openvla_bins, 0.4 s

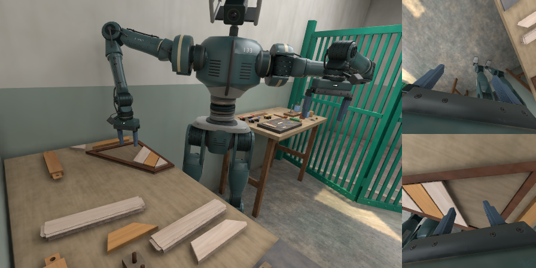R -347 43 987, -2 94 35, -97 -10 20, 64. L 422 -64 716, -9 93 35, -99 -11 5, 110. Base. Camera 487, 9 -93 -35

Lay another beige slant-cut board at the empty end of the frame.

51 111 136 125 175 152 147 128 128 128 128 128 128 255 128 128 128
